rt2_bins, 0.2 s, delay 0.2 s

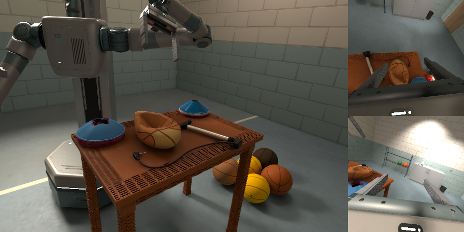R 617 -44 892, 53 84 -7, 84 -52 16, 128. L 440 492 966, 67 12 -73, 53 -77 36, 128. Camera 1219 563 1021, -93 -2 -36, -4 100 4

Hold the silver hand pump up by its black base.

0 119 141 124 128 137 131 0 129 136 120 131 129 131 0
